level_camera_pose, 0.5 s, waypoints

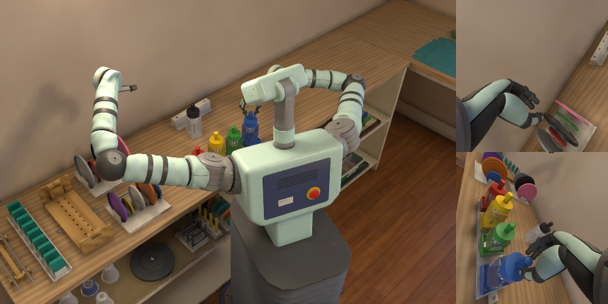R 90 1190 1519, -2 100 1, -99 -2 14, 25, tips 12 20 104, 20 58 105, 5 58 105. L -407 1020 1327, 0 100 0, 49 0 -87, 16, tips 13 -25 104, 20 -54 105, 5 -54 105. Base. Camera 1361, 0 68 73, 100 0 0
R523797630498600501401498514025t500500500i500500500m500500500 L398755582500600500549500413016t500500500i500500500m500500500 B500500500

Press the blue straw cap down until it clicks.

R523792629500600501401500514025m501500500
